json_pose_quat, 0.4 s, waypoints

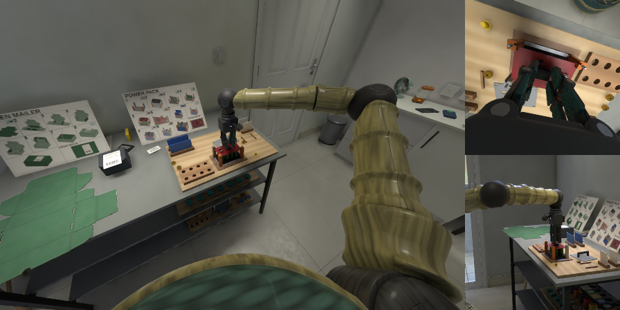R 745 -180 123, 0 1 -100, -21 98 1, 26. Camera 131 -24 618, 71 -21 -67, -28 -96 0
{"arm": {"position": [0.745, -0.180, 0.123], "rotation": [0.000, -0.104, 0.995, 0.005], "gripper": 0.026}}

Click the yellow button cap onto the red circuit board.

{"arm": {"position": [0.741, -0.231, 0.153], "rotation": [0.001, 0.012, 1.000, 0.002]}}
